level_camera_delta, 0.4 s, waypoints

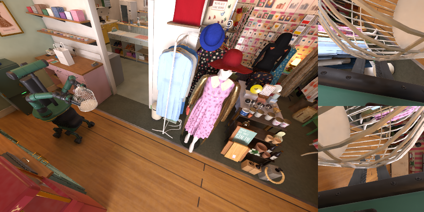R -936 1049 1034, 87 48 -9, 48 -88 -3, 22. L -893 1049 1281, 86 48 -20, -46 88 13, 23. Base. Camera 1675, 4 70 71, 100 -5 0

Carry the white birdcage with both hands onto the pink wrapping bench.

R501497513501499499499 L495497487498502500499 B493514527
